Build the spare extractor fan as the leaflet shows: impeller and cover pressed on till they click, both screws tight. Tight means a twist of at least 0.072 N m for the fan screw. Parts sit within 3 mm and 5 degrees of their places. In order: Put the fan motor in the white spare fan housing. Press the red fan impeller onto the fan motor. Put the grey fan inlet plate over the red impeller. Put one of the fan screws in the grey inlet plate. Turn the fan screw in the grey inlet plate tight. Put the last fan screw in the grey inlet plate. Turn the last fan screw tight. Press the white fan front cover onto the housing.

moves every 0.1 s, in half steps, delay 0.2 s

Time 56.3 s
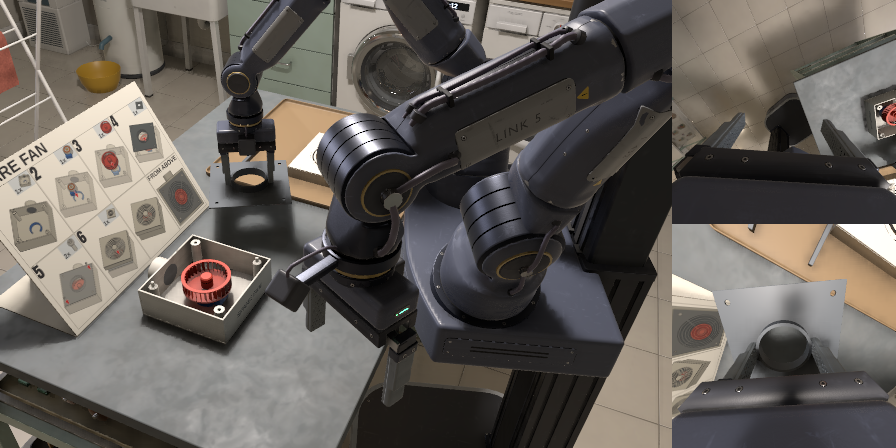C538 R462678505501600500600499509075e511559504 L511625352500600500436500577110e580541378

R481498388500530502500
R481498388500530502500
R479498388500532500500
R481502392498532500500
R483510402498528500500
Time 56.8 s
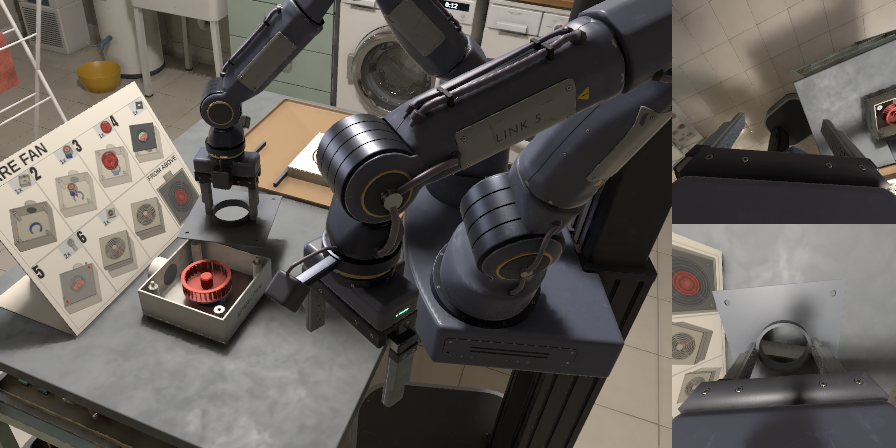C538 R458678478500600500599500484075e511562486 L511625351500600500436500577110e580541378

R487512420500524502500
R491510444500518502500
R496504468
R500500490498502500500
hold
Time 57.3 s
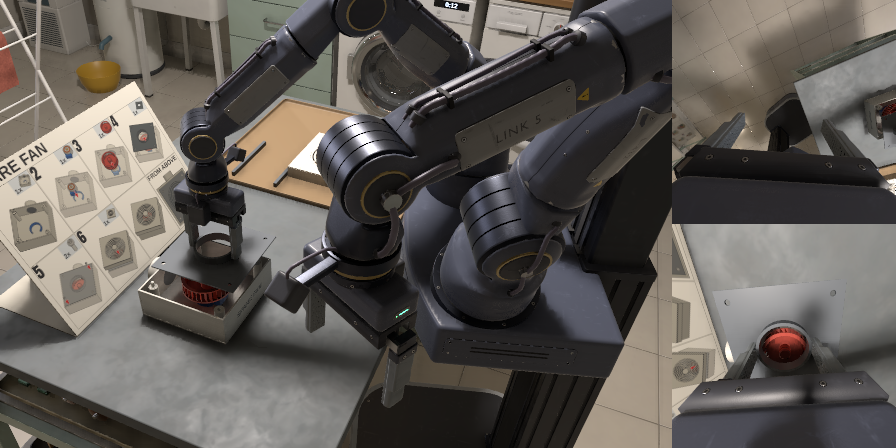C538 R454681457500600500593500463075e511570469 L511626351500600500436500577110e580541378

hold
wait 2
R502498502500502500500
R502500504
hold
hold
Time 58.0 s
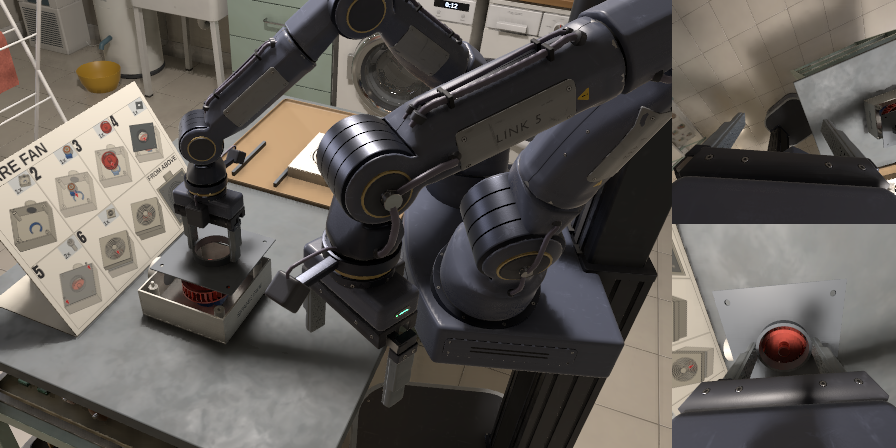C538 R454681456500600500592499462075e511570469 L511626351500600500436500577110e580541378

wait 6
R502498500
R500498496
R498498492
R496500492
R496500492
R498500492
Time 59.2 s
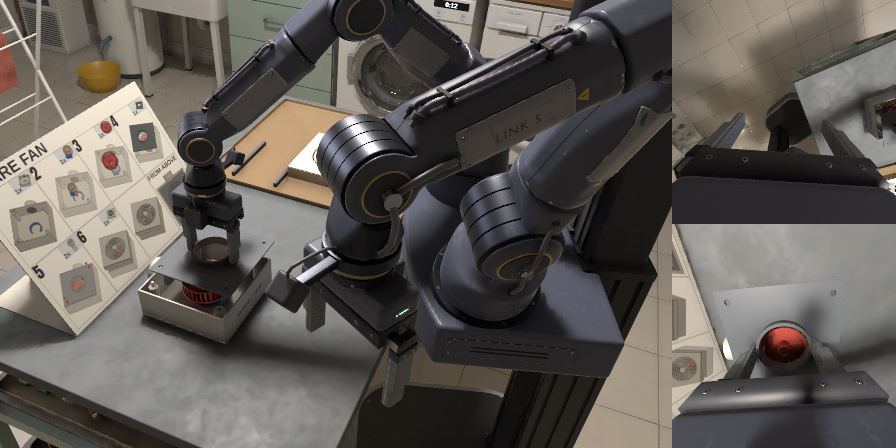C538 R453681455500600500592499462075e511571469 L511626351500600500436500577110e580541378

R498500492
R498500492
R496500492
R496500492
R498500492500498500500
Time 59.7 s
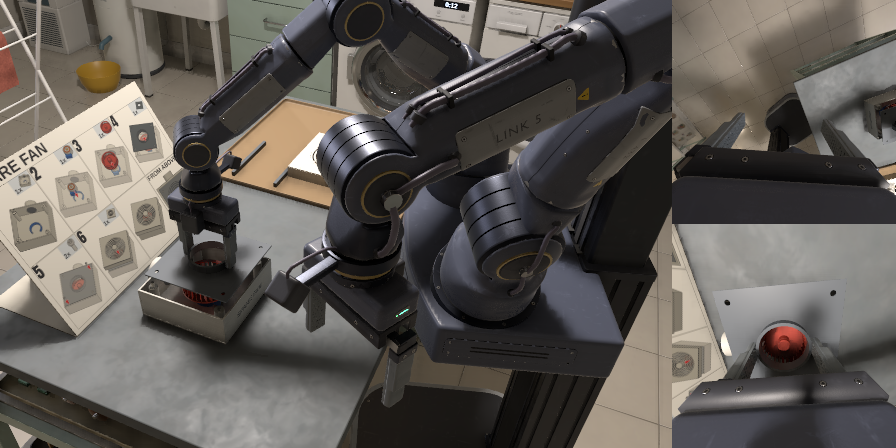C538 R452682453500600500593499462075e510573467 L511626351500600500436500577110e580541378

R498500492
R498500492
R498502492500500502500
R498506494
R500508498
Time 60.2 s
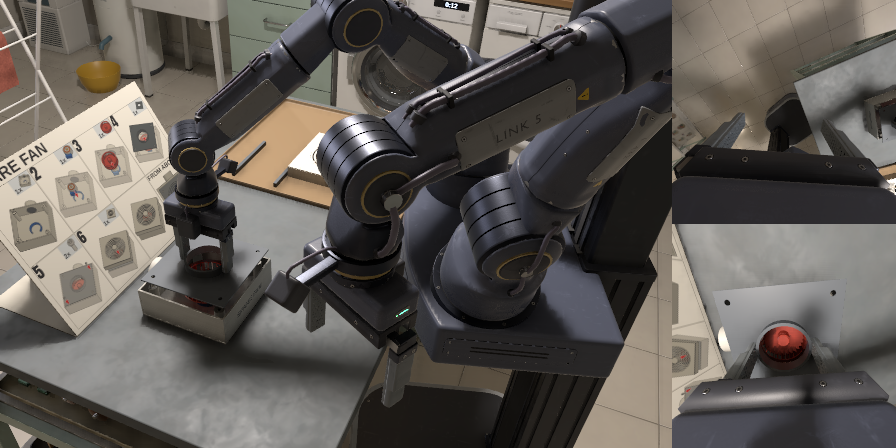C538 R451682450500600500593500463075e510574466 L511626351500600500436500577110e580541378

R502510502
R502510502
R502510502
R502508502
R502508502
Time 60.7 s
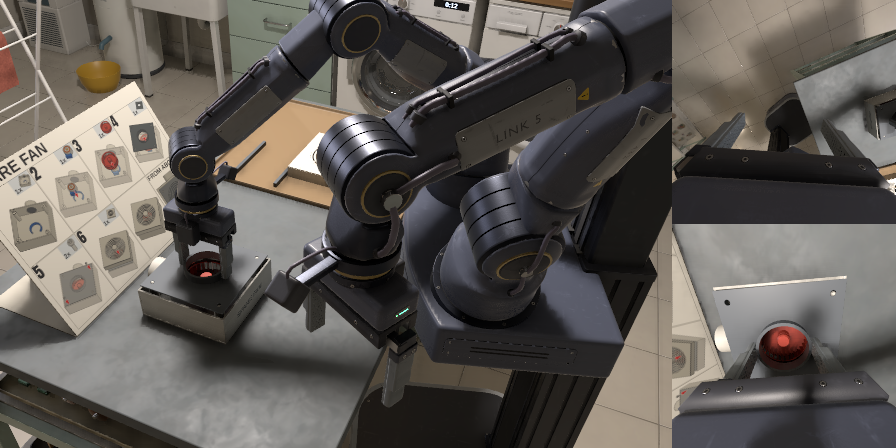C538 R451685450500600500593500463075e509576465 L511626351500600500436500577110e580541378

R502508502
R502508502
R502498502
hold
hold
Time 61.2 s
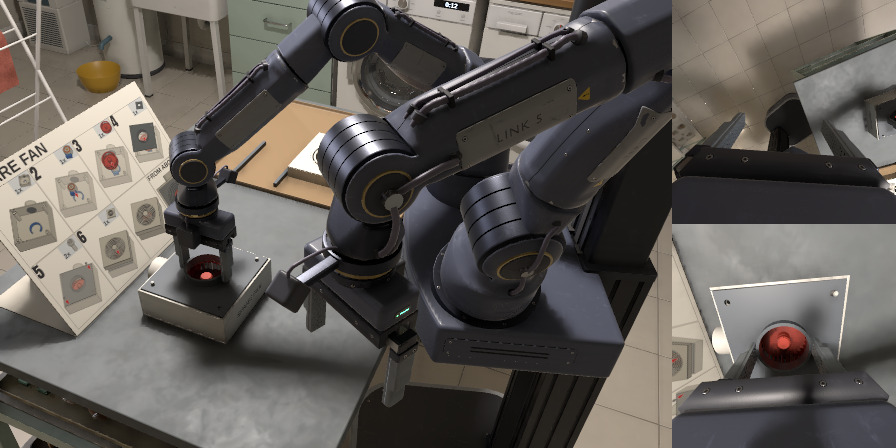C538 R451686450500600500593500463075e508577465 L511625351500600500436500577110e580541378

hold
hold
hold
R502498502500500500515
hold
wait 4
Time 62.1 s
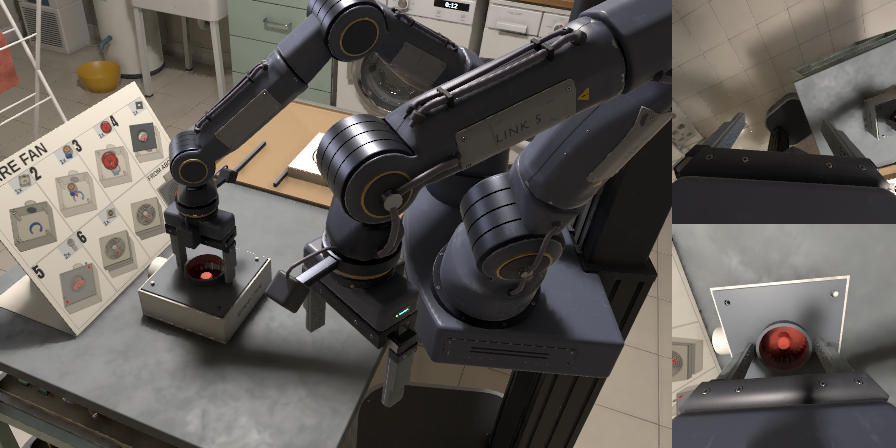C538 R451686450500600500593500463090e508577465 L511626351500600500436500577110e580541378

R502496500
R502482502
R504464506500498500460
R514452522500492500460
R524452542500484500460
R537468568500474500460
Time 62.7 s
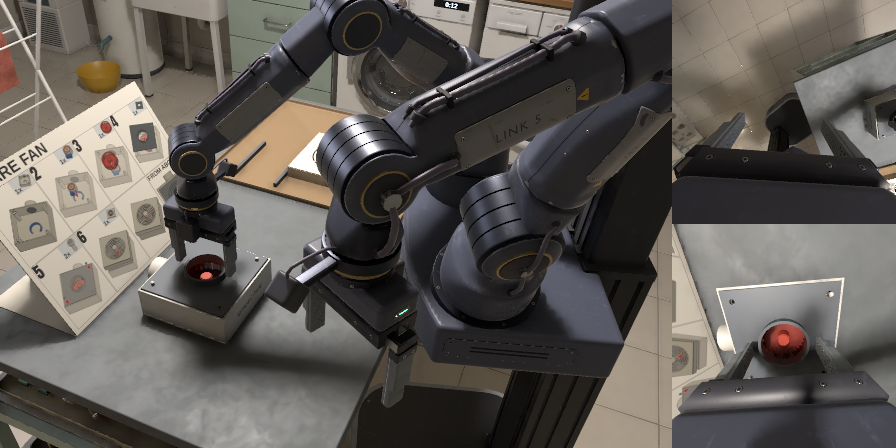C538 R451681451500600500594500465084e511573467 L511626351500600500436500577110e580541378

R547486589500464500460
R553498597500460500500
R555500601500460500500
R555500599502462500500
R553500597502462500500
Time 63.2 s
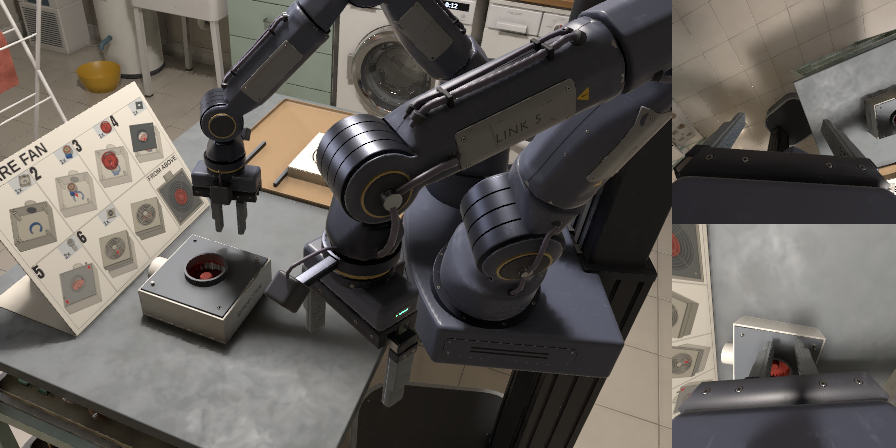C538 R463677473500600500600500494030e514560482 L511626351500600500436500577110e580541378

R555500599500460500500
R553500599500460500500
R555500601500460498500
R555500599502460498500
R555500599502460500500
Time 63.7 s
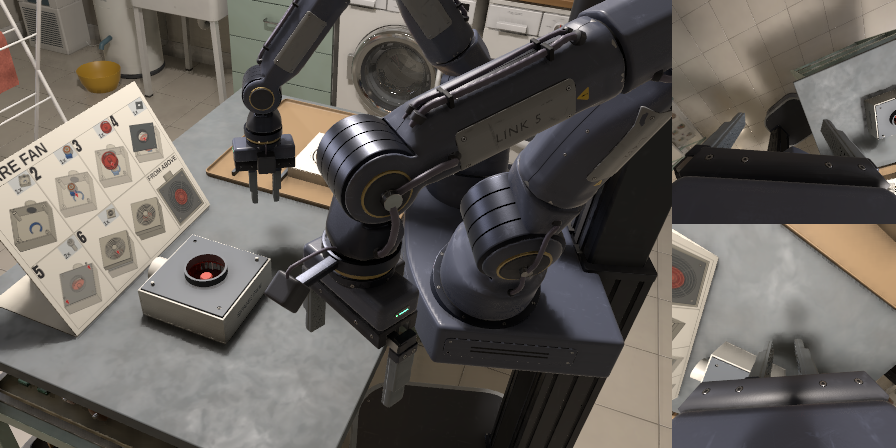C538 R476677498500600500596500529030e519553502 L511625351500600500436500577110e580541378

R553500597500462500500
R553500597500462500500
R553500597500460500500
R553500597500460500500
R553500599502460500500
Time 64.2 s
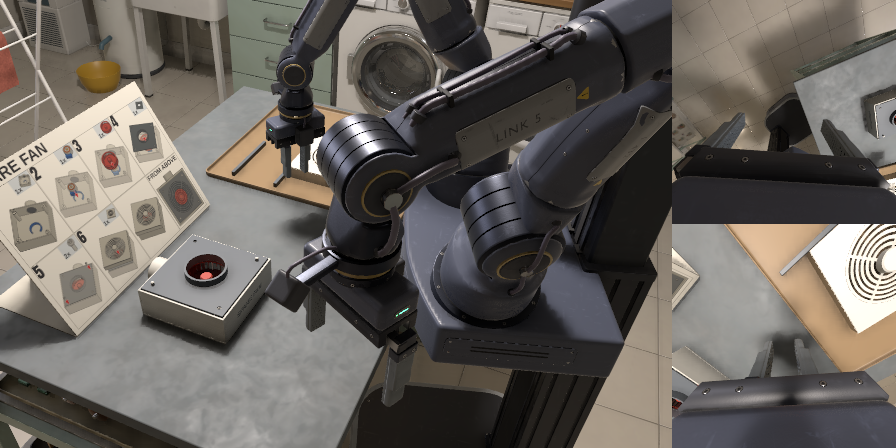C538 R489677523500600500579501561030e526550522 L511625352500600500436500577110e580541378

R553500597502462500500
R555500599500460500500
R555500597500460500500
R555500599502460500500
R553500597502460500500
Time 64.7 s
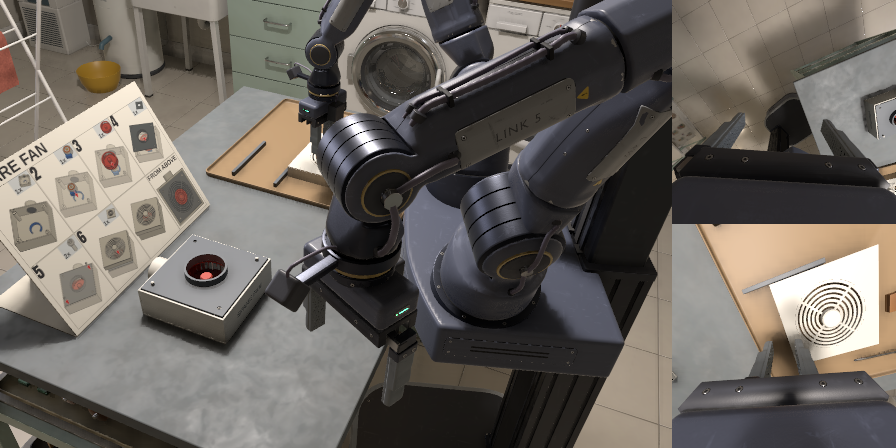C538 R502678548499600499553501585030e538550539 L511625352500600500436500577110e580541378

R551500595500460500500
R553502595500460500500
R555504599500460500500
R551510593502460500500
R549520589502460500500
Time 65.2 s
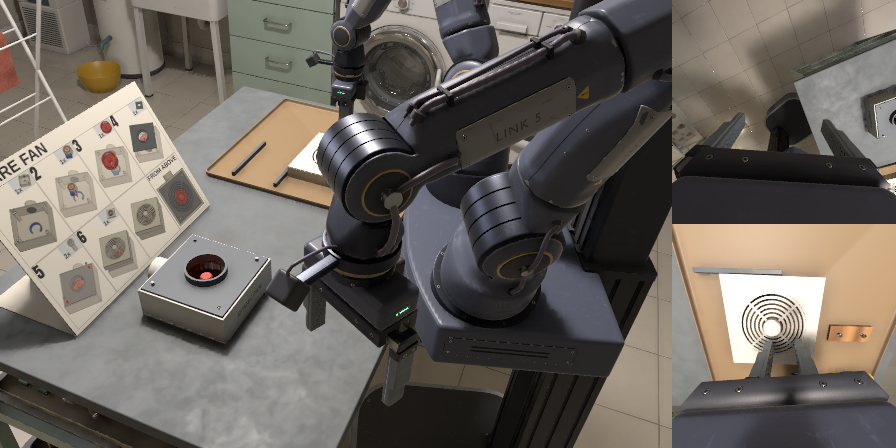C538 R516678573499600499521501598030e548552550 L511625352500600500436500577110e580541378

R545534581502462500500
R539542572500466500500
R529538552500472500500
R520526532500482500500
R510512514502490500500
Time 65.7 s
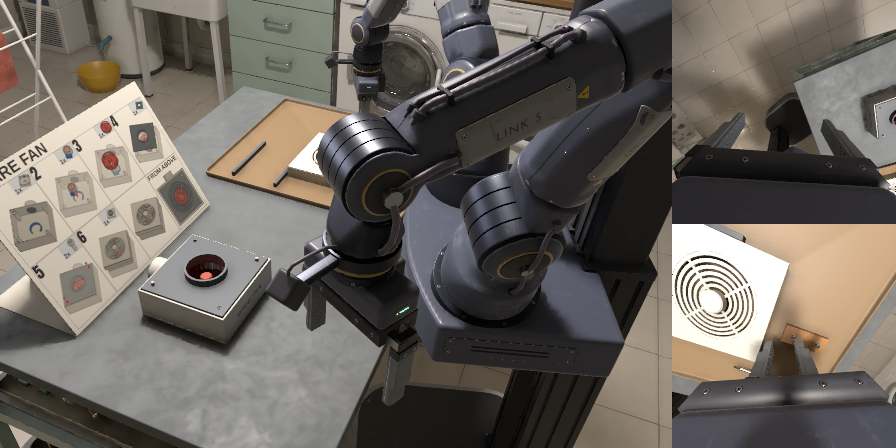C538 R525686592500600499492501600030e552559560 L511625352500600500436500577110e580541378

R504504504
hold
hold
hold
hold
R500498496
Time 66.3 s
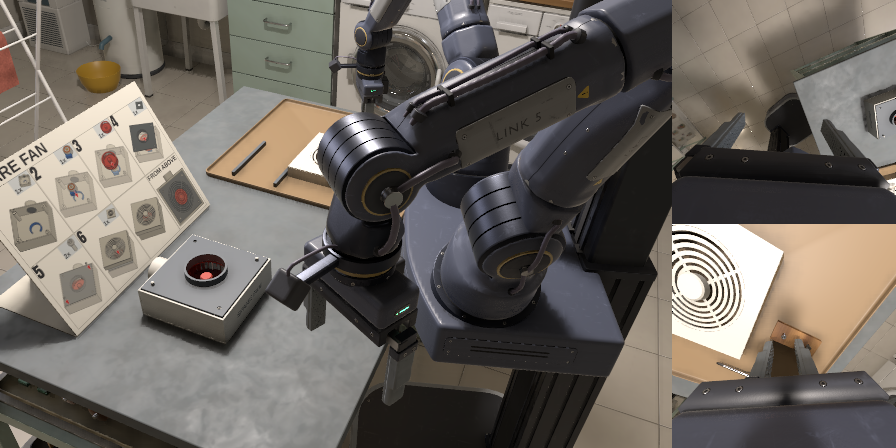C538 R527689595500600500485500599030e552563563 L511625352500600500436500577110e580541378

hold
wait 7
R502510500500500500490
R502520500
R502528500
R500528502
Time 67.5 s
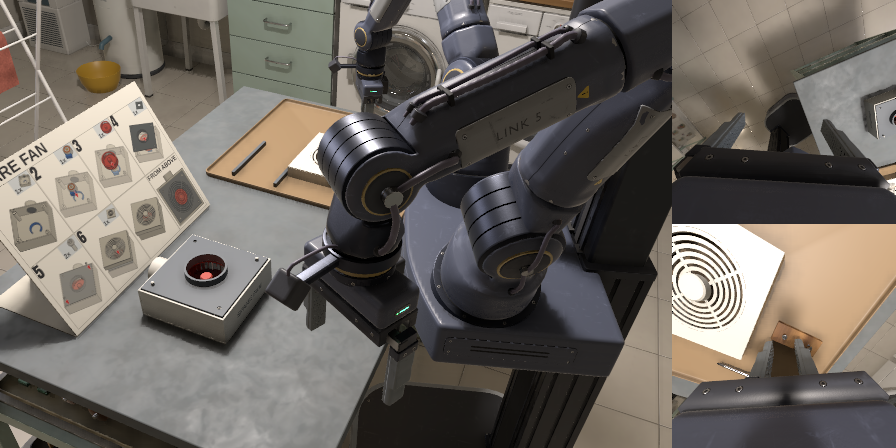C538 R527690594500600500485500599030e551564564 L511625352500600500436500577110e580541378

R500524500
R502518500
R502510500
R502508500
hold
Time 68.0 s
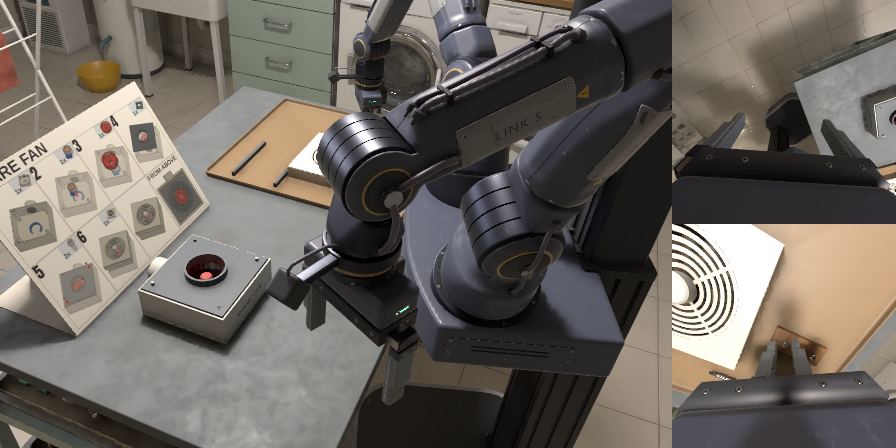C538 R527696595500600500485500599020e550568567 L511625352500600500436500577110e580541378

R502504498500500500480
hold
hold
R500498500
hold
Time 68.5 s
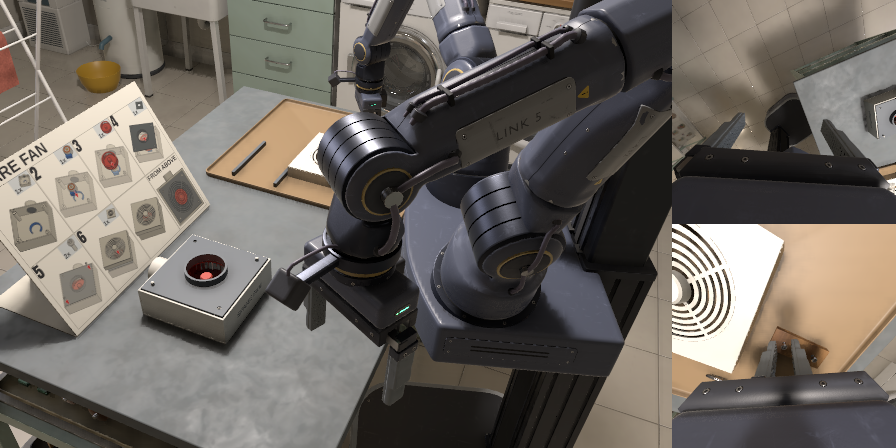C538 R527697595500600500485500599020e549569568 L511625352500600500436500577110e580541378

hold
R502496498
R502484498
R502468498
R500446500
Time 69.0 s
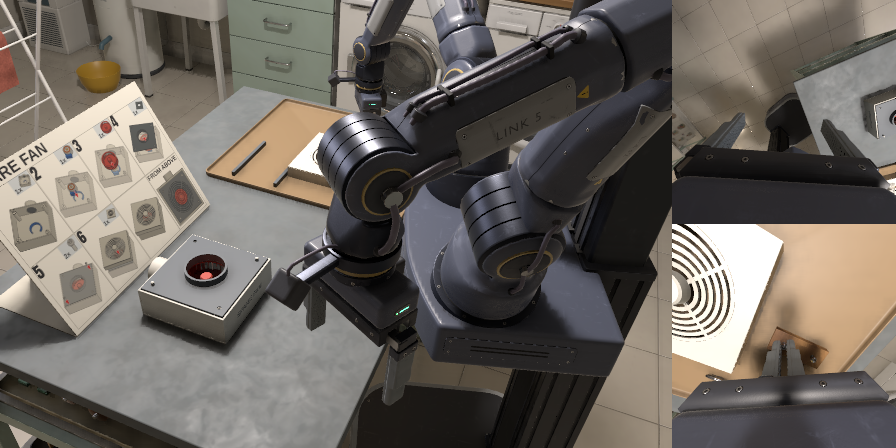C538 R527697595500600500485500599008e549569567 L511625352500600500436500577110e580541378

R498432498500498500500
R490426484500490500500
R478432466500478500500
R459454440500460500500
R445478417498446500500
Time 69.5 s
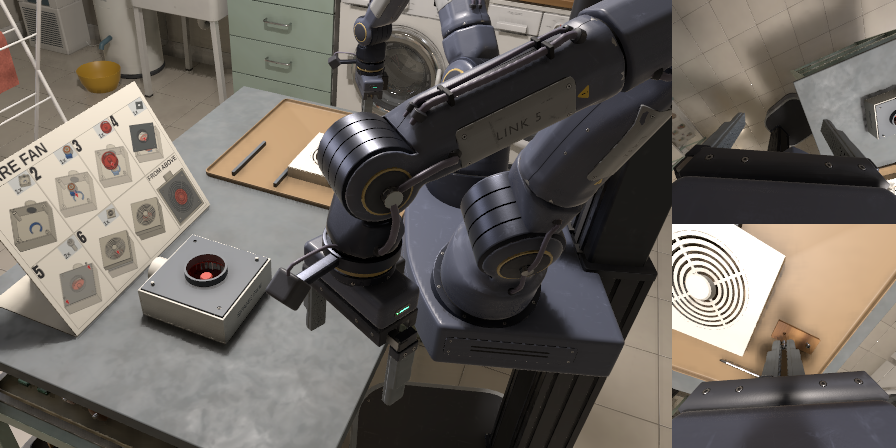C538 R526682593500600500481500598008e554557558 L511625352500600500436500577110e580541378

R435494405500438500500
R433496405500436500500
R435498405500436500500
R437498405498436500500
R437498405498436500500
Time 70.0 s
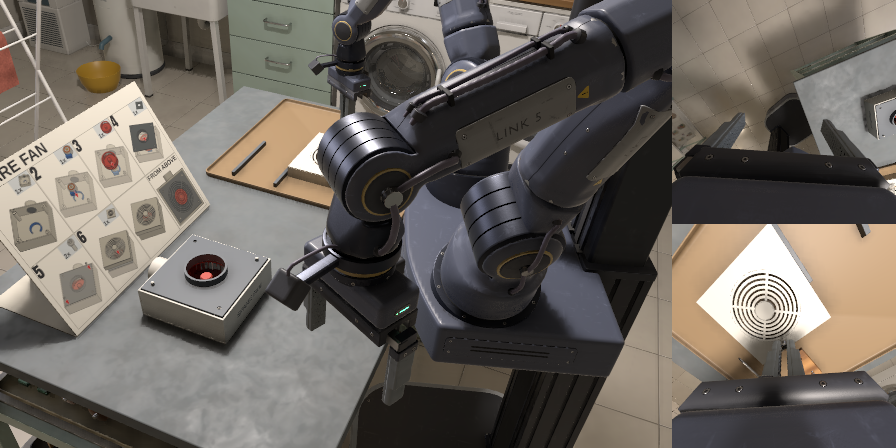C538 R510677571500600500436500577008e549554553 L511625352500600500436500577110e580541378

R435496403500436500500
R433496403500436502500
R433496403500436502500
R435498405500436500500
R435498405500436500500
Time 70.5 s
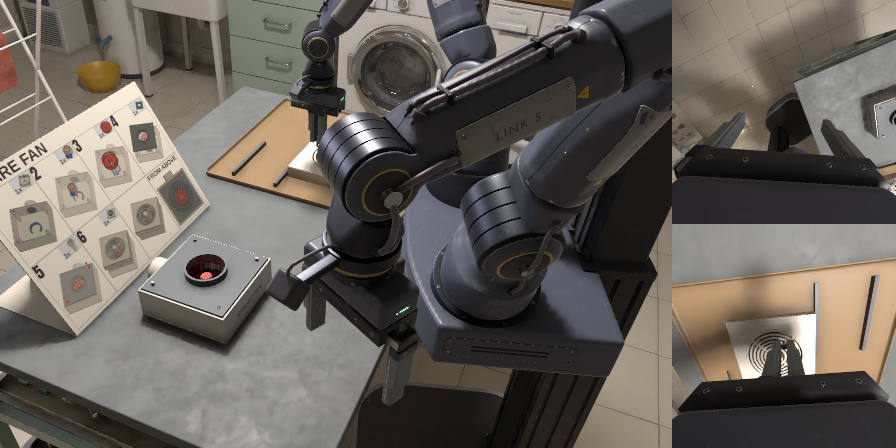C538 R494677546500600500404500529008e539556549 L511625352500600500436500577110e580541378

R437496405498436500500e446526489
R435496403498436502500e444530487
R435496403500436502500
R435498405500436502500
R435496405500436500500
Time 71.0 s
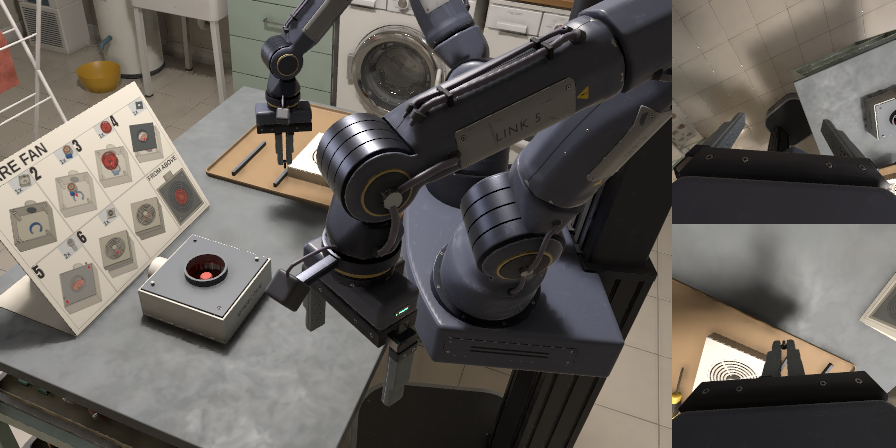C538 R478677524500600500402500478008e527561546 L511625352500600500436500577110e580541378

R435496403500434500500
R435496405500436500500
R435498407498436502500
R435498405498436502500
R435500405500436502500
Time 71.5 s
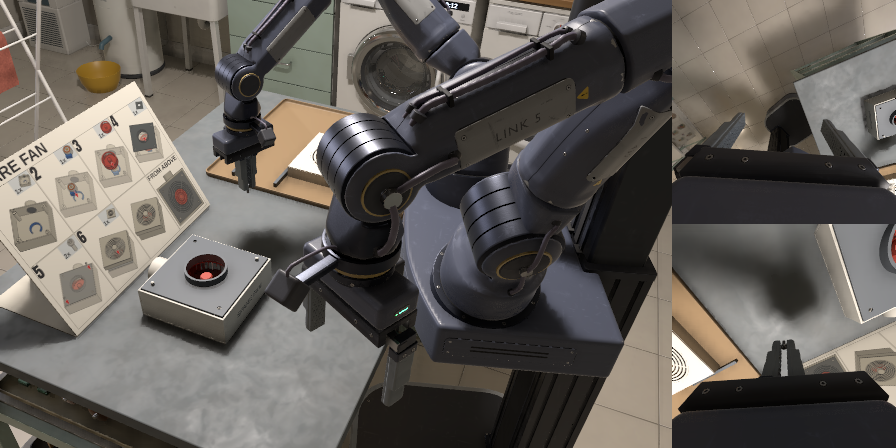C538 R460676497501600500434501425008e508573535 L511625352500600500436500577110e580541378

R441506413500440502500
R447512421500446500500
R461512442500458502500
R474510460500472502500
R488504484498488502500
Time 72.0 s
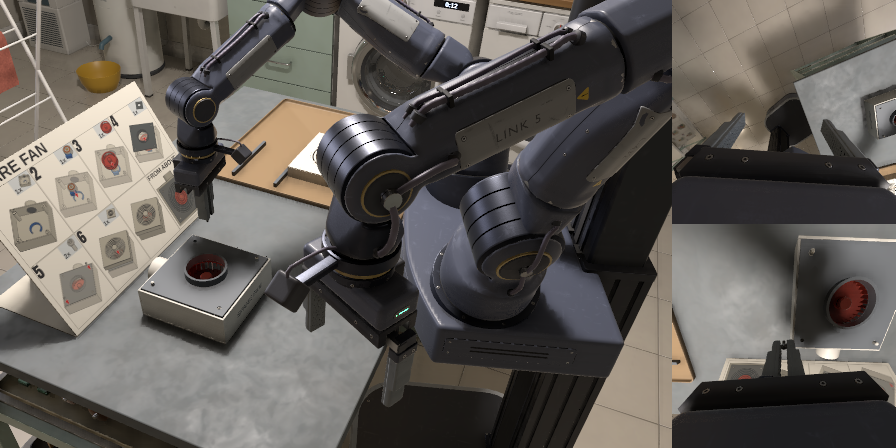C538 R445677477501600500478500403008e497583524 L511625351500600500436500577110e580541378

R496500496498496500500
hold
hold
hold
hold
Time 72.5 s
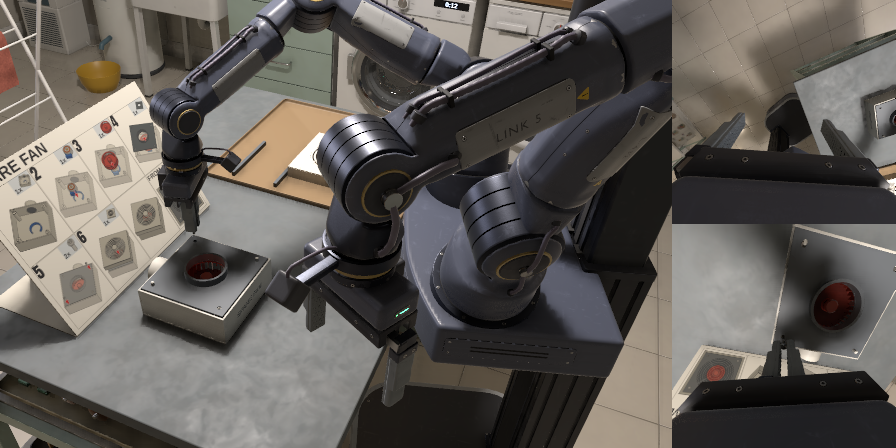C538 R441679471500600500490500400008e494587519 L511625351500600500436500577110e580541378

hold
R504498502
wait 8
R502502502
R500504502
R500508502
R500510502
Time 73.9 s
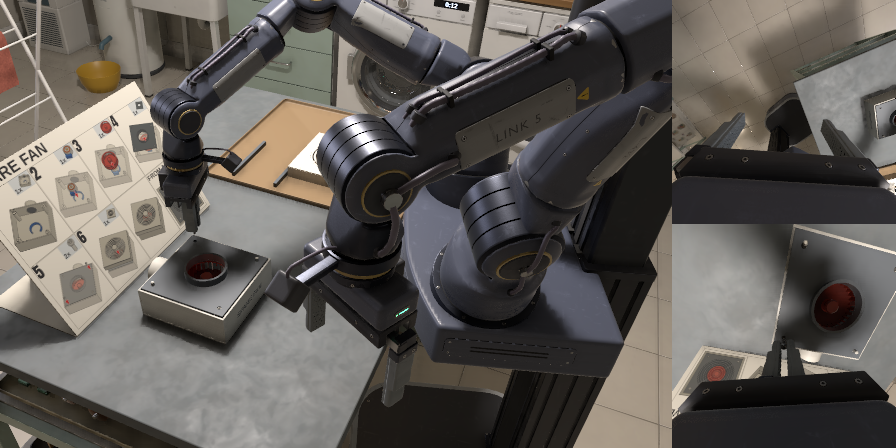C538 R442679471500600500490500400008e494588520 L511625351500600500436500577110e580541378

R502510502
R502510502502500502500
R502510502
R502508500
R502508500
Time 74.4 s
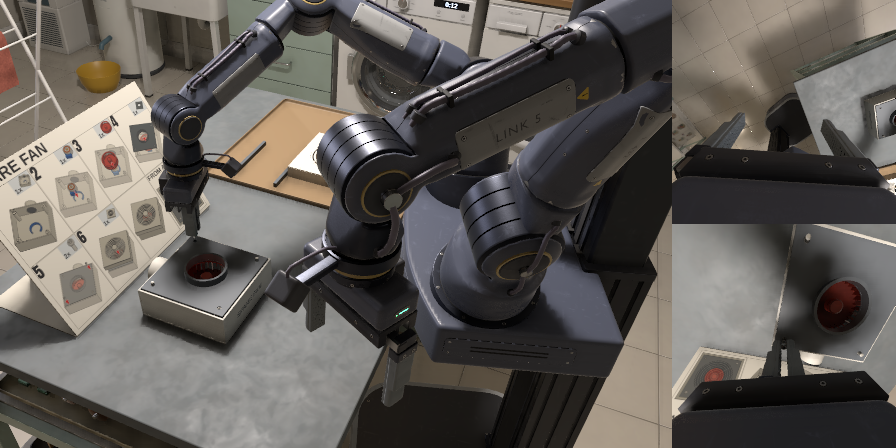C538 R441682472500600501490501400008e494589519 L511625352500600500436500577110e580541378

R502510502
R502510502
R502510502
R502508500
R502508502
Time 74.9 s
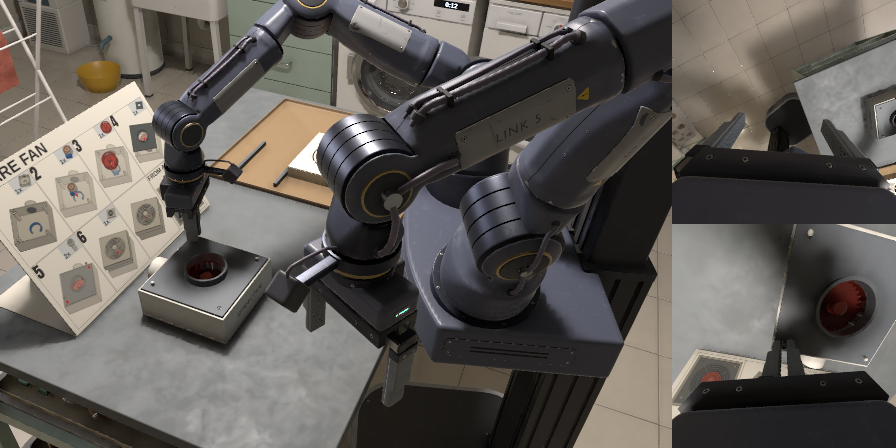C538 R441685472499600501490501400008e493590519 L511625351500600500436500577110e580541378

R502510502
R502510502
R502510500
R502498502
hold
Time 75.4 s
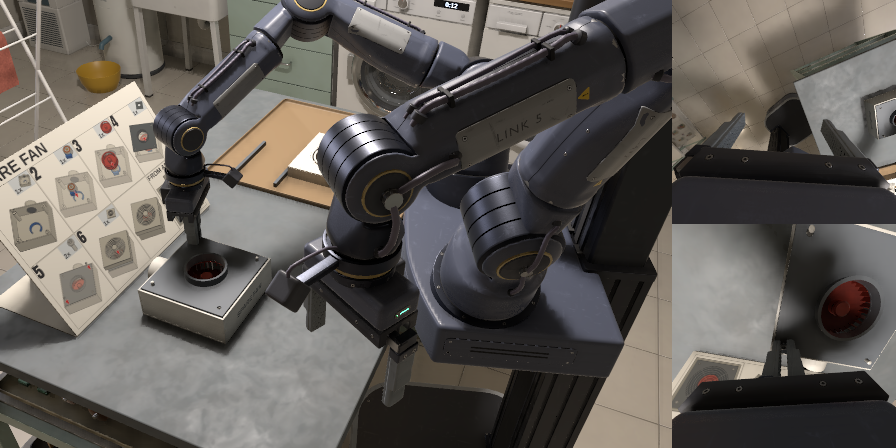C538 R441686472499600501490501400008e492591518 L511625351500600500436500577110e580541378

hold
hold
hold
hold
R502498500500544500500
R502498500500590500500
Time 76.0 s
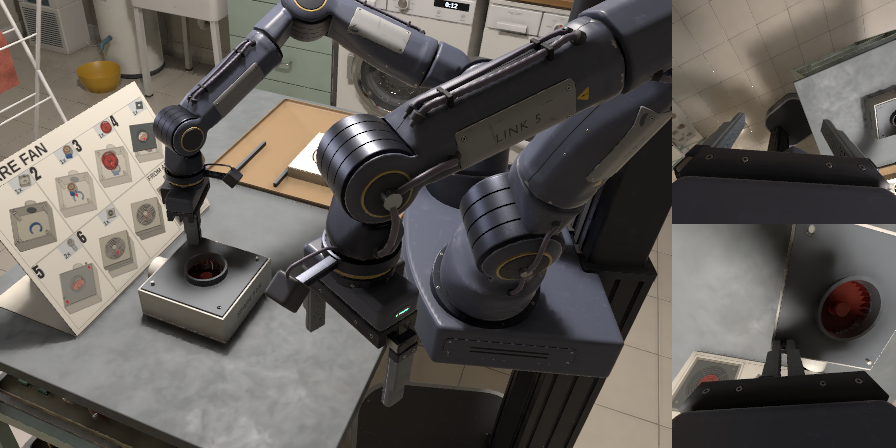C538 R441686472499600501490501400008e492591519 L511625351500600500436500577110e580541378

R500498500498614500500
R500498500498612500500
R500498502500612502500
R502498502500614502500
R502498502500614502500
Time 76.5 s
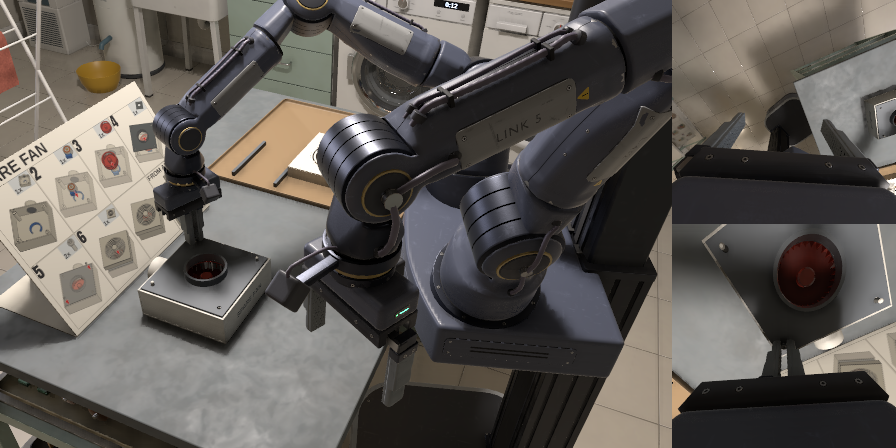C538 R441686472500600500416500446008e493587514 L511625352500600500436500577110e580541378

R502498502500614500500
R502498502500612500500
R502498502500612502500
R502498502500614502500e504488476
R502498502500614500500
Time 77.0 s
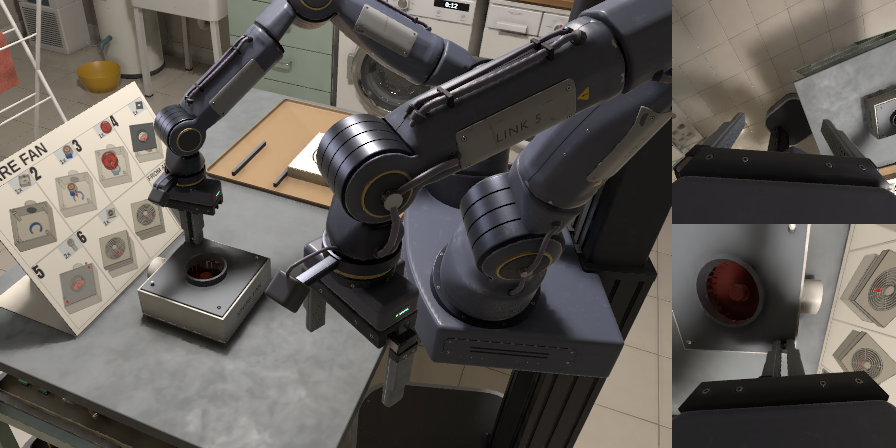C538 R441686472499600500406499533008e495583508 L511626351500600500436500577110e580541378

R502498502500614500500
R502498502500614500500
R502498502500614502500
R504498502500614502500
R504498502500614502500
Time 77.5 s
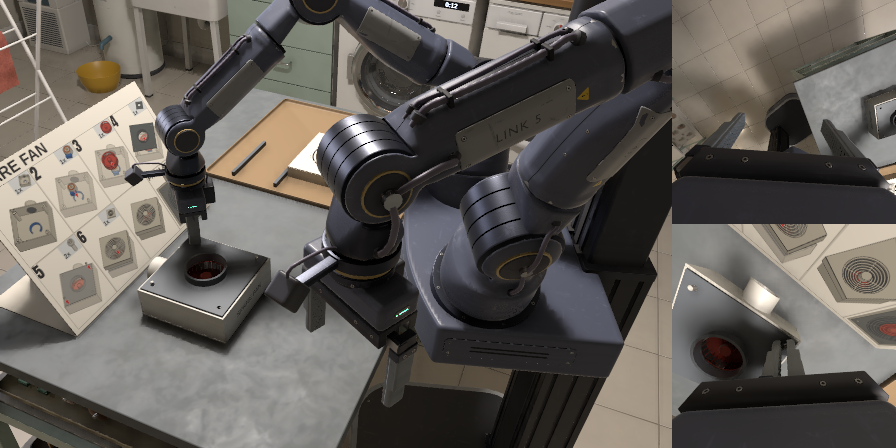C538 R441686472499600501488499599008e497579499 L511626351500600500436500577110e580541378

R502500500500616500500
R502498500500612500500
R502498500500614502500
R502498500500614502500
R502500500500614502500
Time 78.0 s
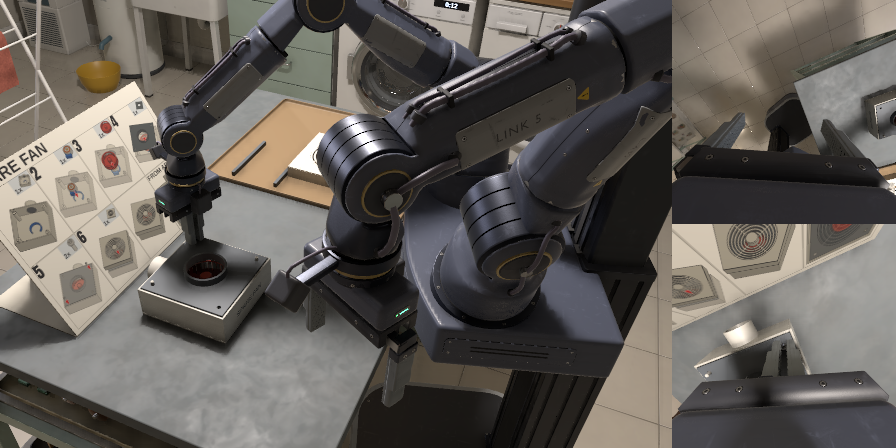C538 R441687472500600501578500563008e499577489 L511626351500600500436500577110e580541378

R502500500498614502500
R502500500498612502500
R502500500500612502500
R502500502500612500500
R502500502500612500500
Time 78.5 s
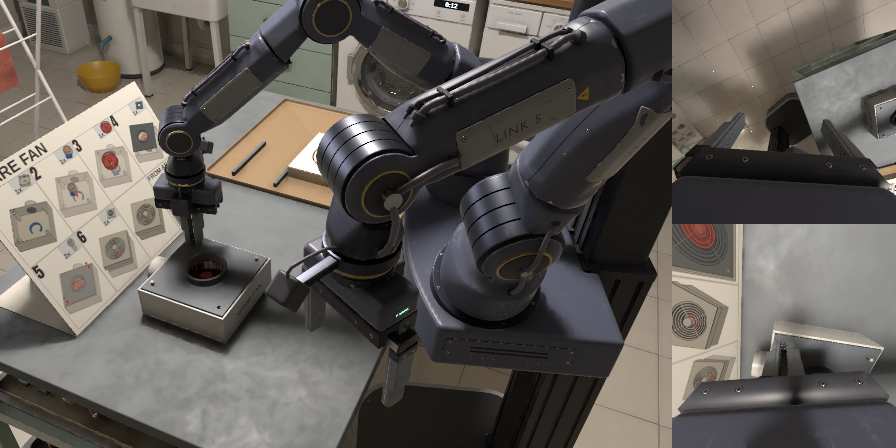C538 R441687471500600501594501467008e501577480 L511626351500600500436500577110e580541378

R502500502500608502500
R502498502500568502500
hold
R502498500500504500500
hold
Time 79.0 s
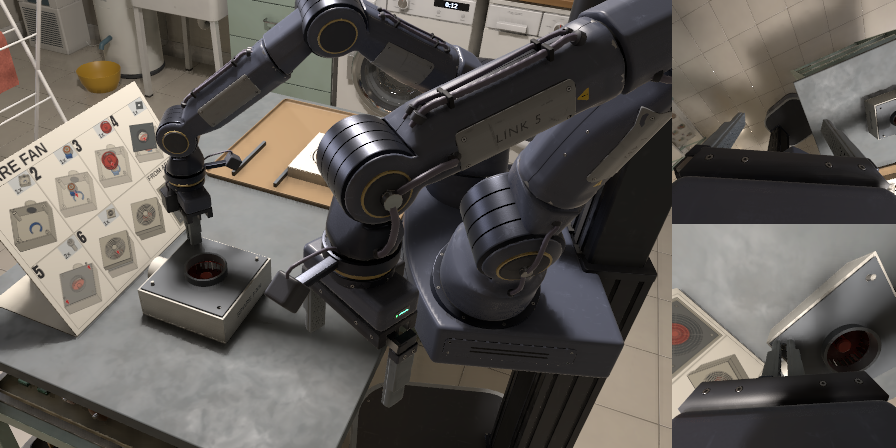C538 R441687471500600501550501413008e503579473 L511626351500600500436500577110e580541378

hold
R502498502500500500510
R502498502500500500508
hold
hold
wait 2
